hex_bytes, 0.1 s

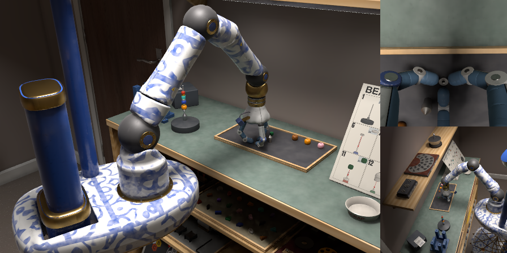R 195 683 1313, 0 100 0, -26 0 97, 18, tips 0 -17 133, 14 8 132, -15 8 133. Base. Camera 694, -2 42 91, 100 5 0

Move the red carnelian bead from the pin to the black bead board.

80C803771800800800D53800800800800800800800800800800800800
